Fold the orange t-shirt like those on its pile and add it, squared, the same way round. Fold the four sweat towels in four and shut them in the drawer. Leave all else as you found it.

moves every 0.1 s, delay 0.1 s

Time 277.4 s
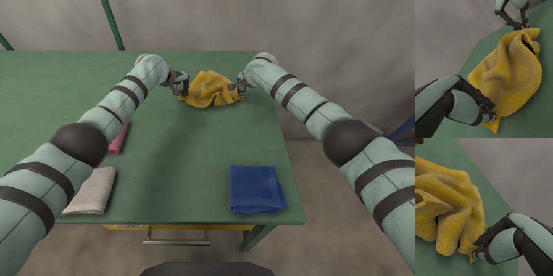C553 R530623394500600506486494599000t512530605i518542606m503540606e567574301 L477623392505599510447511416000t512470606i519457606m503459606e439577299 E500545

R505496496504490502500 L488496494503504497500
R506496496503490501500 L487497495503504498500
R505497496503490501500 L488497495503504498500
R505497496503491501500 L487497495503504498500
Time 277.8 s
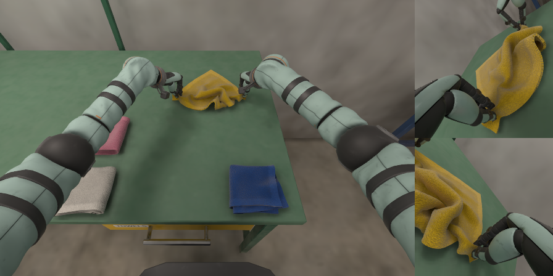C553 R532622393496599512471488595000t512530605i518543606m503540606e574576299 L471622391510599514443517420000t512470606i519457606m503459606e432581297 E500545

R504498496503491501500 L487497495503504498500
R504498496503491501500 L488498496502504498500
R503498497503493501500 L491498496502503498500
R502498497502495501500 L493498497501502499500
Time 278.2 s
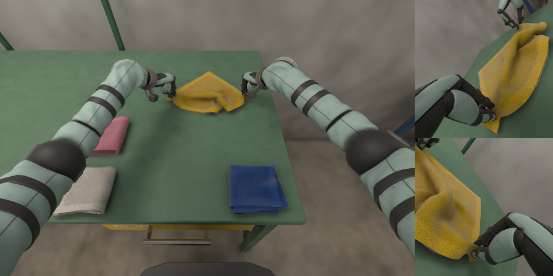C553 R534622392493599515459483590000t513531605i518543606m503540606e578577298 L467622390513598517439522424000t512470606i519457606m503459606e428584295 E500545

R501498497 L496498498501501499500
hold
L500498498500500500500
hold
hold
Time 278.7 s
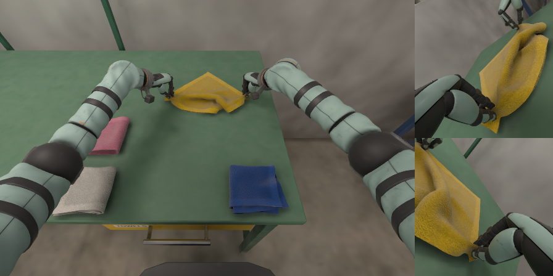C553 R534622392492598516458483589000t513531605i518543606m503540606e578578298 L466622390514597518438523424000t512470606i519457606m503459606e427584295 E500545

hold
Rt504529486i498482491m502491495
Rt502513494i499498498m501503498
Rt500494499i500512500m500513500
Rt500487499i500516499m501517500
Rt500484500i500516499m501515500
Rt500489501m501512500
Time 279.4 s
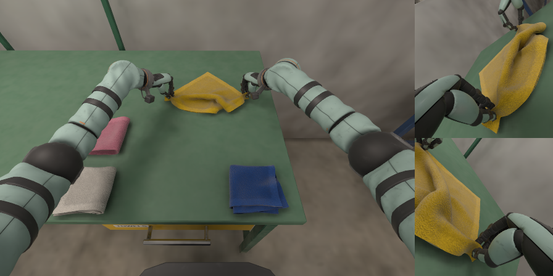C553 R534622392492598516458483589016t513525604i518554605m503552605e578578298 L466622390514597518438523424000t512470606i519457606m503459606e427584295 E500545

Rt500496500i500504500m501506500
Rm500503500
hold
hold
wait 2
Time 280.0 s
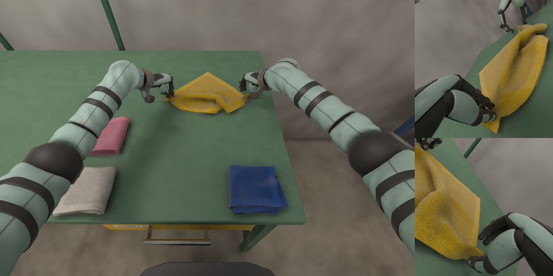C553 R534622392492598516458483589030t513518604i518561605m503561605e578578298 L466622390514597518438523424000t512470606i519457606m503459606e427584295 E500545

R500492498499501500500
R499485497498503499500
R498478496498505499500
R497474494497506499500e502486505
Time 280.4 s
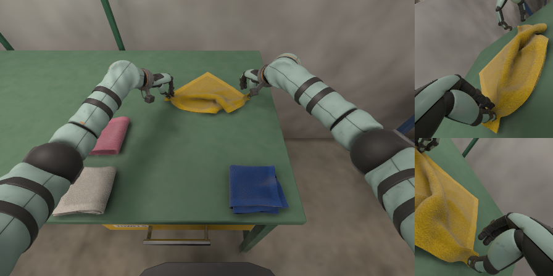C553 R534617391494599514461485591030t513518604i518561605m503561605e579575298 L466622390514597518438523424000t512470606i519457606m503459606e427584295 E500545

R490476490496508498500
R482480486496511498500
R477484485496511499500
R474489485497509500500
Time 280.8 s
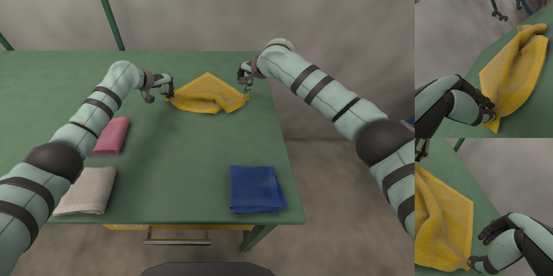C553 R527608386498600508475491596030t513518604i518561605m503561605e578572300 L466622390514597518438522424000t512470606i519457606m503459606e427584295 E500545

R472493485497508499500 L500498498
R471495485497509499500
R471500486497509500500
R472505488497508500500
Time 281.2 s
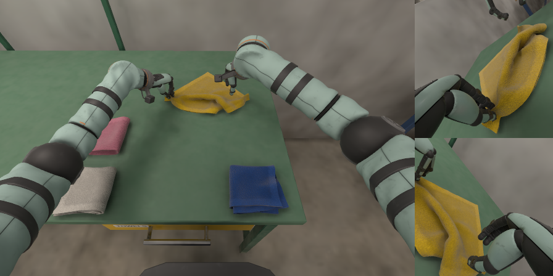C553 R515607380499600504488496599030t513518604i518561605m503561605e570572302 L466622390514597518438523424000t512470606i519457606m503459606e427584295 E500545

R475509489497506500500
R478511491498505500500
R483510493499505500500
R488507495499504500500
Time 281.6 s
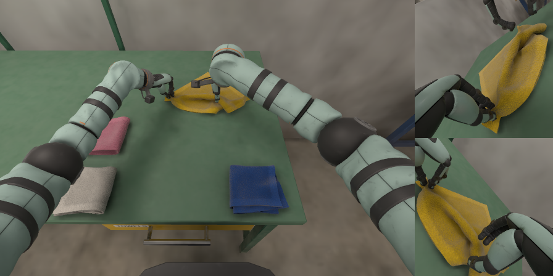C553 R505612377500600501497499600030t513518604i518561605m503561605e561573302 L466622390514597518438523424000t512470606i519457606m503459606e427584295 E500545

R494503497
hold
hold
hold
hold
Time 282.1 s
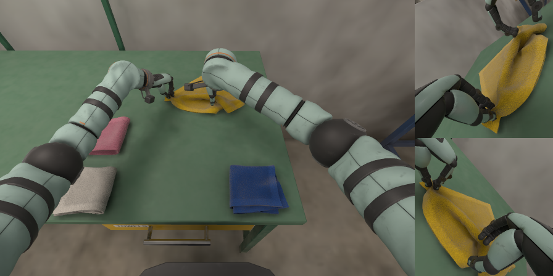C553 R503613376500600500499500600030t513518604i518561605m503561605e559574302 L466622390514597518438523424000t512470606i519457606m503459606e427584295 E500545

R500503499
R500509500
R501513501
R501515502
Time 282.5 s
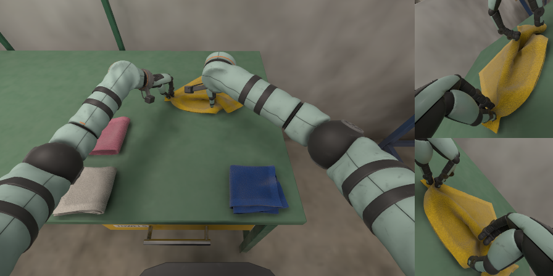C553 R503618377500600500499500600030t513518604i518561605m503561605e558575301 L466622390514597518438523424000t512470606i519457606m503459606e427584295 E500545

R500515501500500500500
R500515500
R501513499
R501510499
